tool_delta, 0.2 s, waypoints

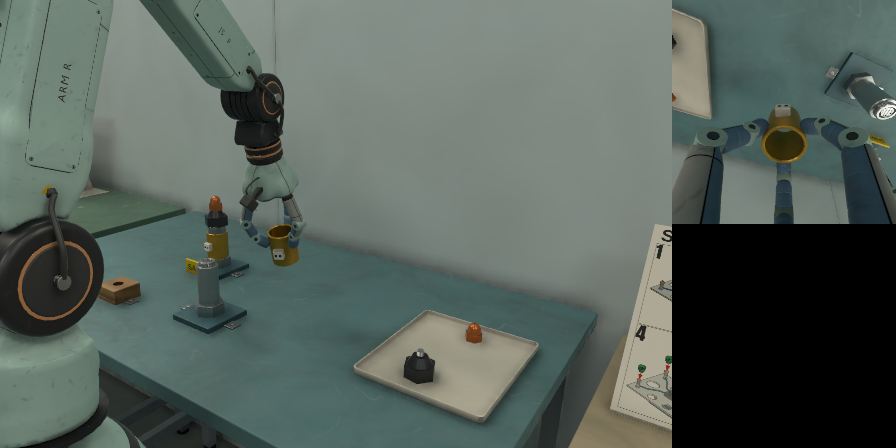R -92 315 933, 14 97 22, -70 -6 71, 42, tips 0 -28 146, 25 15 146, -26 15 146. Base. Camera 1349, 0 30 95, 100 -1 0

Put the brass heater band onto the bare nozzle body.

R526553494498507518485t500515494i480489491m520488491 B500500500
